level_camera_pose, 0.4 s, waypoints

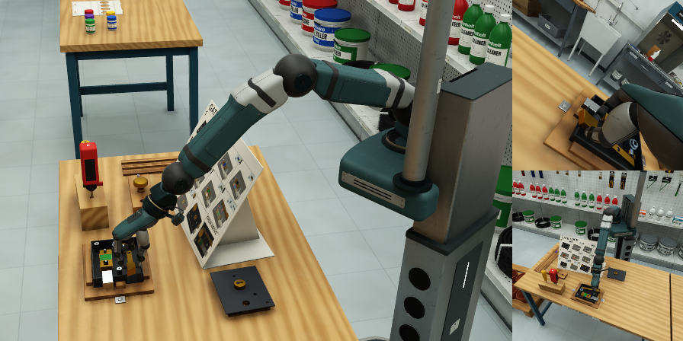R -261 1023 1376, -1 99 -11, -98 -3 -19, 6, tips 16 33 124, 16 61 125, 6 45 63. Base. Camera 1080, 2 48 87, 100 -3 0
R435756594499599489402497481006t500500500i500500500m500500500 B500500500

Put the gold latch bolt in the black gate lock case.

R435756594500599490402498480000t504531486i506470485m500500501
